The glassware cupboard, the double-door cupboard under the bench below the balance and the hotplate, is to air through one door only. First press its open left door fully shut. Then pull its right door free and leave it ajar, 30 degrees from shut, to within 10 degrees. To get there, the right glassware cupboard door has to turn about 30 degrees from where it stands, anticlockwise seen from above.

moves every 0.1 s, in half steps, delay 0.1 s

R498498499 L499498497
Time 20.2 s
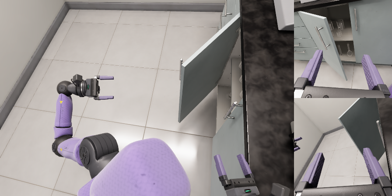C561 R542636271488512599591540506068e540632169 L449647340599513502498532405068e400661287

R499492497 L499492497
R497476496e499492502 L498478499e511498509
R496460498501500498500e496482503 L496462498501500498500e518490512
R496454498e497474505 L497454496e515476510
R498456499e497474505 L499454497e510470510
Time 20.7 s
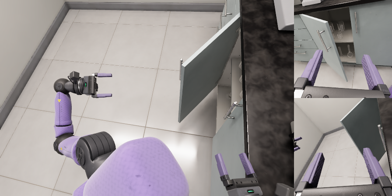C561 R542630271488511599592540506068e539630169 L449640340599512502499532405068e402660289

R501464498e497478505 L501462498e510472508
R501480498e499492506 L500478500e510484508
R500494500499500502500e500506504 L500494500499500502500e506496506
R500498500 Le503502504
hold
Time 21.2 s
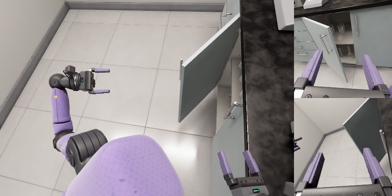C561 R542624271488512599591540506068e538625170 L449634340599513502498531405068e404655290

L499496497
R497498496
L507504504499500502460
L522514519497498510460
L541526537493494517460
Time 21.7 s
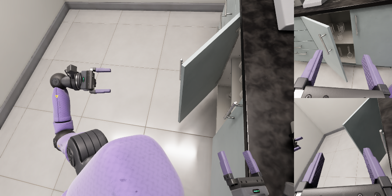C561 R542624271488512599591540506068e538626170 L451635342599514502498531405067e405655291

L561536547488494521460
L571542553488492525460
L575544555488492525469
L578542552489492524500
L580542549490492522500
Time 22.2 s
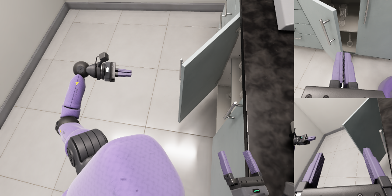C561 R542624271488512599591540506068e538626169 L469646356593535505498520402000e407650302

L583540548490492522500
L584538546490492522500
L578536541490494522500
L566532534491494520500
L556526531492492518500e560476540
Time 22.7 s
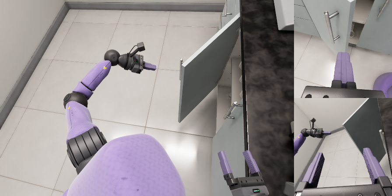C561 R542624271488512599591540506068e538625169 L493658368584555504499509400000e417638320

L554526530492492518500e584510530
L567528528490492522500e607518525
L573524522490492522500
L563516514495496513500
L545508506499498506500
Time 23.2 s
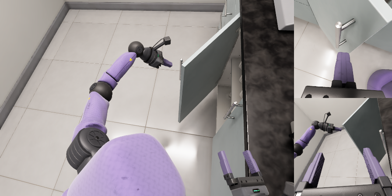C561 R542624271488512599591540506068e538625169 L510666377572569504505500400000e440637329

L522502498
L505498496
hold
hold
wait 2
L497496494
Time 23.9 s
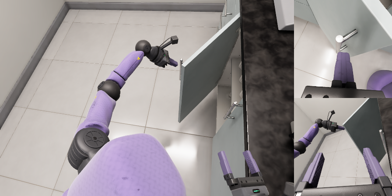C561 R542624271488512599591540506068e538625169 L514667377571571504506500400000e448637329

hold
hold
L498496495
hold
hold
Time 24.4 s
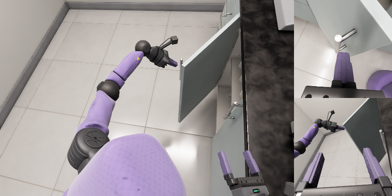C561 R542624271488512599591540506068e538625169 L514666377571571504506500400000e447637329

L509498484
L524498470
L529498464
L529496464
L531496460500500496500
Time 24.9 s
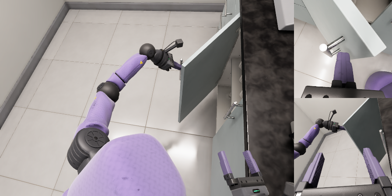C561 R542624271488512599591540506068e538625169 L520666371571571504506500400000e446638329

L539498455500502491500
L547498448500502491500
L556498444500500491500
L560498444501500489500
L564498446500500488500
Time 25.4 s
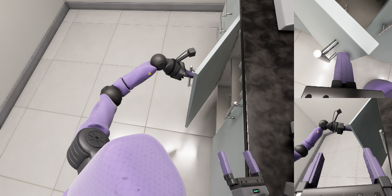C561 R542624271488512599591540506068e538625169 L533666358575565505505501400000e448642327

L566498450500500488500
L566496454501500489500
L567496457501500489500
L571498459500500488500
L570498463500500488500
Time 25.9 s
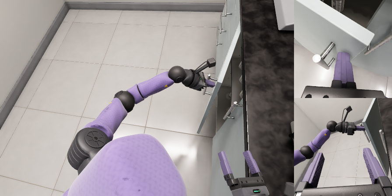C561 R542624271488512599591540506068e538625169 L552666346582557505506500400000e460646323

L568498467501500489500
L564498471501500489500
L558498477500500491500
L547498485501500494500
L538498489501500494500
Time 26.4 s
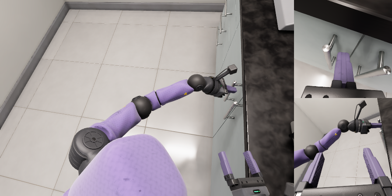C561 R542624271488512599591540506068e538625169 L571666338587550505505500400000e476646316

L528498490
L520498493502500496500
L509496496
hold
hold
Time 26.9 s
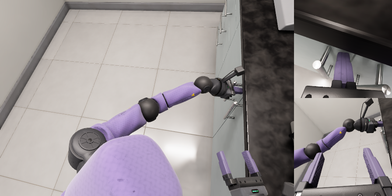C561 R541624271488512599591540506068e538625169 L576666337588547505505501400000e483642312

hold
L484498496
L459498496498502499500
L431500496498506499500
L417502489501510498540e425536520
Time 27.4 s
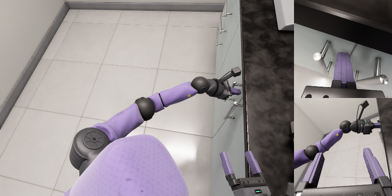C561 R543624271488512599591541506068e538625169 L572667336588547503503500400000e479646314

L419508476500518500540e431530514
L435514464500526500540
L470524454500528500533
L506528448500524500500
L526524457500514500500
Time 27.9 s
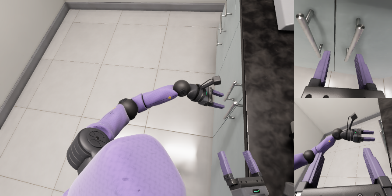C561 R542624271488512599591540506068e538625169 L558671328587547486484501401047e462653318

L531514473500506500500
L529510484
L529508489500500500460
L528506490500500500460
L524504490500500500460
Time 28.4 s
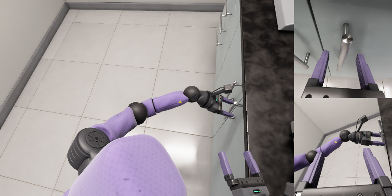C561 R542624271488512599591540506068e538625169 L567676322587547482479501402047e471653313

L513502493500500500460
hold
hold
hold
hold
hold
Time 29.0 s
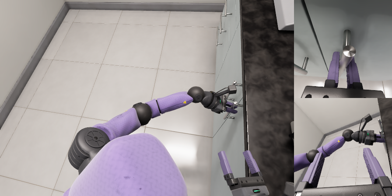C561 R542624271488512599591540506068e538625169 L570676322586547482479500402012e475652312

L484498496
L471498495501500503500
L459500496502500505500
L452500496502502505500
L439500494502502508500
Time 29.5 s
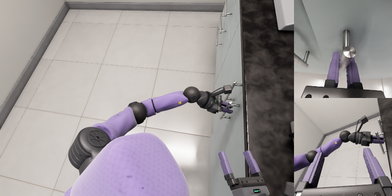C561 R542624271488512599591540506068e538625169 L564676322586548483480500402012e470653314

L426500493504502509500
L414500489503502511500
L409500486503502511500
L408502481503502511500
L410502478505502512500
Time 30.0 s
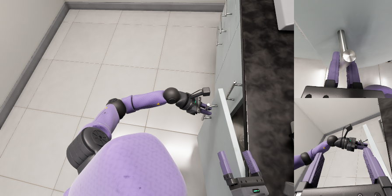C561 R542624271488512599591540506068e538625169 L542677321582555484481500402012e450654319

L411502471504502514500
L414502469504504514500
L426502468503504511500
L444502474502502508500
L469502481
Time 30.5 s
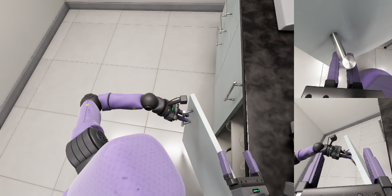C561 R542624271488512599591540506068e538625169 L520677315576563485480500402012e428646322

hold
hold
hold
L498500495502502501534
hold
hold
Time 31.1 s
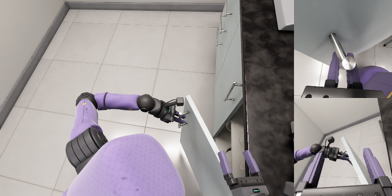C561 R542624271488512599591540506068e538625169 L517677314576564484480500402012e425643322

hold
hold
hold
L494498499
L478494502
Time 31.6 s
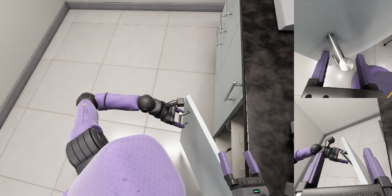C561 R542624271488512599591540506068e538625169 L517677313575564484479501402046e425644322

L459488507501500503522
L440486513502498505500
L430488516501498507500
L430494511502502513500
L429500509505502516500
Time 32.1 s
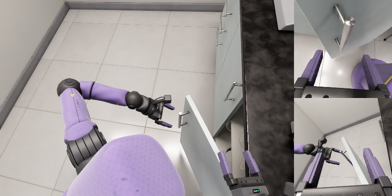C561 R542624271488512599591540506068e538625169 L504675317572568485480500402068e418623326

L436502508503500515500
L450506507503498515500
L471506502503500511500
L488502498
L495500497499500502500
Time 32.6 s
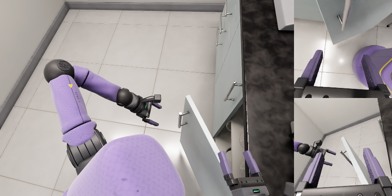C561 R542624271488512599591540506068e538625169 L492676319563576487479501402068e423599326

hold
hold
hold
hold
hold
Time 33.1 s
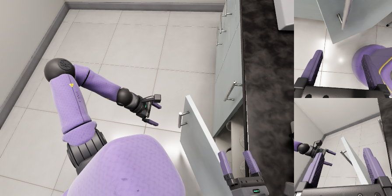C561 R542624271488512599591540506068e538625169 L491676319563577487479500402068e424598326

hold
hold
hold
hold
hold
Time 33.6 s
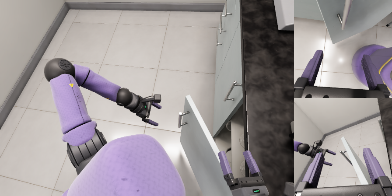C561 R542624271488512599591540506068e538625169 L491676319563577487479500402068e424598326

done
